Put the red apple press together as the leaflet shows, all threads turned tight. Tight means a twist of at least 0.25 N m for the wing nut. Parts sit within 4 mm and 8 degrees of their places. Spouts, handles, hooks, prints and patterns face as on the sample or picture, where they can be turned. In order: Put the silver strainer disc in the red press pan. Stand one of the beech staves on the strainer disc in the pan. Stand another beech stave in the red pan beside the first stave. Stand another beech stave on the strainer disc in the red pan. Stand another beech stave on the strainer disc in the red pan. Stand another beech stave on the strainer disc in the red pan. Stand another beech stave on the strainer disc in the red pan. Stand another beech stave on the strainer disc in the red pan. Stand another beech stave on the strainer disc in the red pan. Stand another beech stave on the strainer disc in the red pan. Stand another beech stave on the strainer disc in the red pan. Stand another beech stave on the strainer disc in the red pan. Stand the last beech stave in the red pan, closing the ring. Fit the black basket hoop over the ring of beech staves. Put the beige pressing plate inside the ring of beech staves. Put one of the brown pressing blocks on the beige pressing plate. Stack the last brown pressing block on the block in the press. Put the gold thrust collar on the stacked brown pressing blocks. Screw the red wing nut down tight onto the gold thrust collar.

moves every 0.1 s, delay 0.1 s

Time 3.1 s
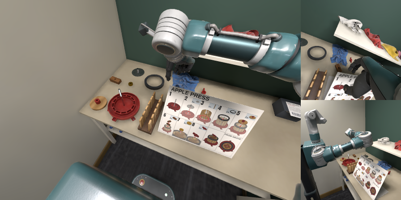C553 R524580341493600503568503573043t515518624i523576625m506576625r490540566l479539559e585533285

B512505514
B521509525
B528512534
B535516541
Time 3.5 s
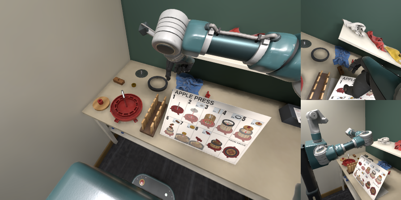C553 R524580342493600503568503573043t515517624i523576625m506576625r490540566l479539559e585533286

B541519547
B545521553
B548522557
B550523560
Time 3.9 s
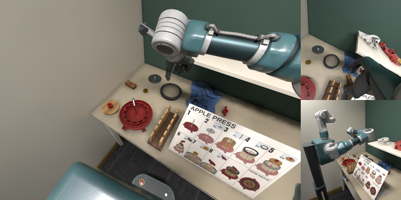C553 R524580341493600503568503573043t515517624i523576625m506576625r490540566l479539559e585533285

B551524561
B550524560
B547522557
B544520553
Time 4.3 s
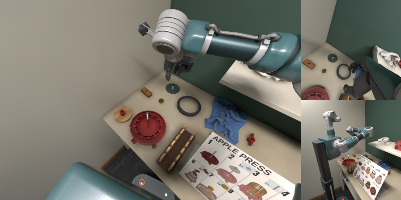C553 R524580341493600503568503573043t515517624i523576625m506576625r490540566l479539559e586533280

B539518548
B534516540
B527512532
B520508524
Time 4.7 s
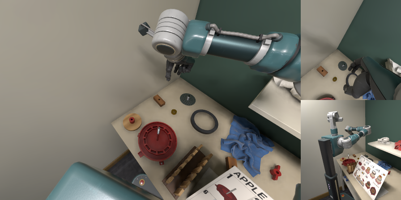C553 R524580340493600503568503573043t515517624i523576625m506576625r490540566l479539559e585533284

B512505515
hold
hold
hold
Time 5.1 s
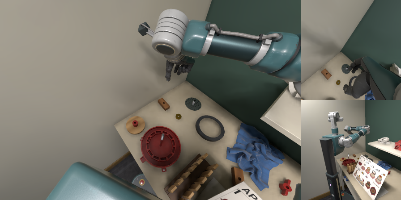C553 R524580340494600503568503573043t515517624i523576625m506576625r490540566l479539559e585533284

hold
hold
hold
hold
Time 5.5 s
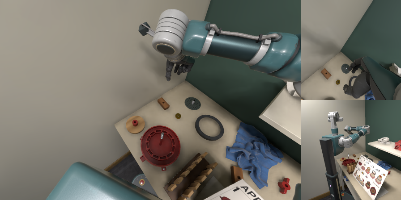C553 R524580341493600503568503573043t515517624i523576625m506576625r490540566l479539559e585533285

hold
hold
hold
R503506502501503500500
R508514506501507500500
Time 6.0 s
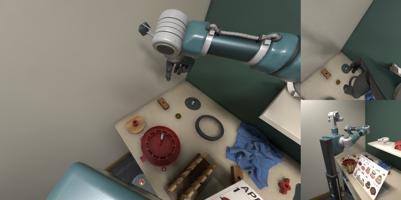C553 R524580341493600503568503573043t515517624i523576625m506576625r490540566l479539559e585533285

R513522510501512501500
R516527513502515501500
R519530515503517501500
R519531515503517500500
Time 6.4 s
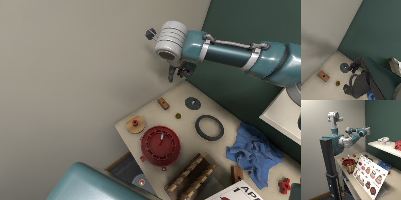C553 R530588345493600505578502562043t515517624i523576625m506576625r490540566l479539559e586538286

R519531515503517500500e498517504
R519531515503517500500e497516504
R520531516503517499500
R519532516503517499500
